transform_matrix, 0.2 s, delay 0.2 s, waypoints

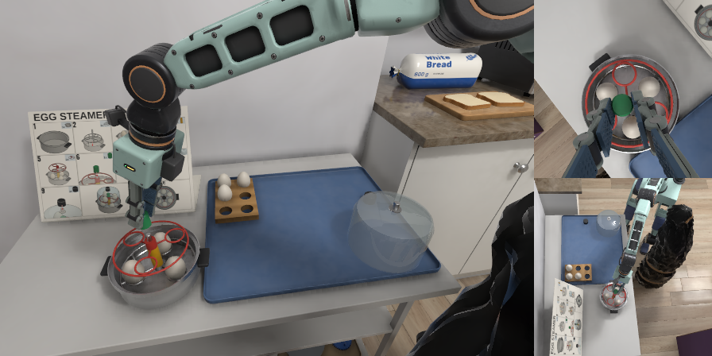R 814 -18 189, 37 -2 -93, -4 -100 0, 24. Base. Camera 485 306 544, 21 -79 -57, -97 -25 0
matrix: 0.927 -0.036 0.374 0.814 -0.032 -0.999 -0.016 -0.018 0.374 0.003 -0.927 0.189; gripper: 0.024
base: 0.000 0.000 0.000

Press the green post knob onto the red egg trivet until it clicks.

matrix: 0.922 -0.048 0.383 0.823 -0.042 -0.999 -0.024 -0.019 0.384 0.006 -0.923 0.187; gripper: 0.014
